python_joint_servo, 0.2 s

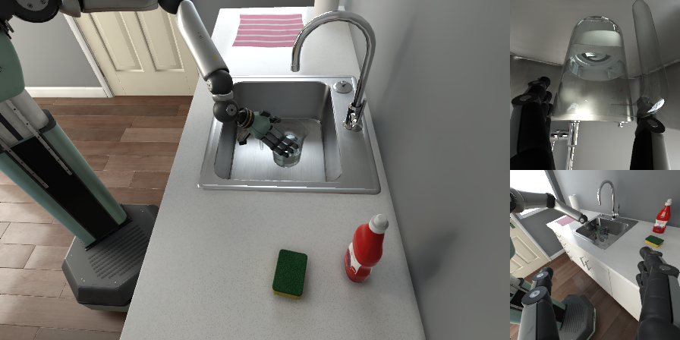R joints 61 52 -40 105 -68 39 154, 500 -87 1248, -11 92 -37, 99 7 -12, 126, tips 0 -75 145, 23 74 147, 0 74 147, -23 74 147. L joints 18 78 -55 93 -21 -57 48, 467 678 865, 36 67 -64, -88 48 0, 126, tips 0 76 145, 23 -74 147, 0 -74 147, -23 -75 147. Torso joints 822. Camera 987 149 1608, -49 38 -78, 66 75 -5
right.servo_j([1.073, 0.910, -0.695, 1.829, -1.193, 0.682, 2.679])
right.gripper.move(0.126)
right.move_thumb(0.000, -0.075, 0.145)
right.move_index(0.023, 0.074, 0.147)
right.move_middle(0.000, 0.074, 0.147)
right.move_ring(-0.023, 0.074, 0.147)
left.servo_j([0.310, 1.364, -0.964, 1.624, -0.371, -0.993, 0.829])
left.gripper.move(0.126)
left.move_thumb(0.000, 0.076, 0.145)
left.move_index(0.023, -0.074, 0.147)
left.move_middle(0.000, -0.074, 0.147)
left.move_ring(-0.023, -0.075, 0.147)
torso.move(0.822)

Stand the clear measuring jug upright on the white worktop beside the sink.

left.servo_j([0.333, 1.351, -0.998, 1.590, -0.338, -0.973, 0.806])
left.move_ring(-0.023, -0.074, 0.147)
